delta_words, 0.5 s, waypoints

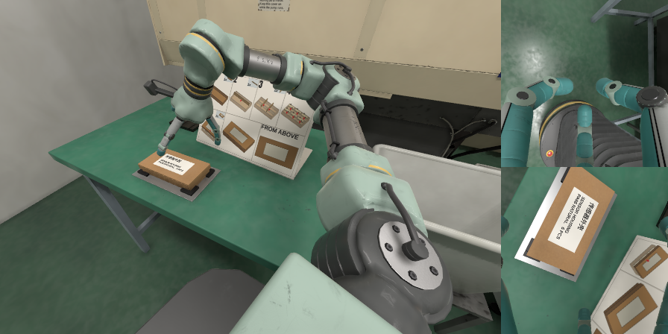R -176 280 461, -42 87 26, 45 -5 89, 142, tips 0 -90 142, 77 45 142, -77 45 142. L -509 371 -43, -17 84 52, -1 -52 85, 31, tips 0 23 146, 20 -12 147, -20 -12 146. Base. Head -48 41. Camera 441, 0 66 75, 100 0 0

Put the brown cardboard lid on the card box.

done
